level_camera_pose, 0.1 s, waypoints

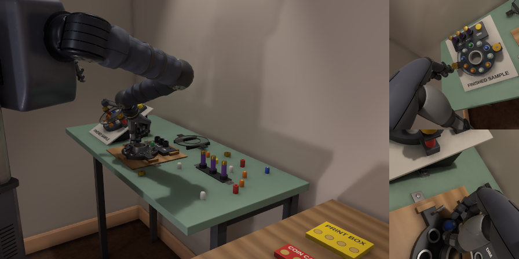R -231 482 1435, 0 100 0, 36 0 93, 14, tips 15 26 125, 15 67 125, 7 44 68, -10 40 59, -21 39 54. L -518 253 1527, 0 100 0, -66 1 -75, 96, tips 15 12 123, 21 -106 124, 4 -106 125, -13 -107 122, -28 -104 102. Base. Camera 526, 0 29 96, 100 -1 0
R442620609500600500536500593014t500500500i500500500m500500500r500500500l500500500 L370563632500600500434501425096t500500500i500500500m500500500r500500500l500500500 B500500500

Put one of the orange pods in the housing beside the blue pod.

R442620609500600500536500593015t500499500i500501500m499500505r500500502l500500502 L371563632
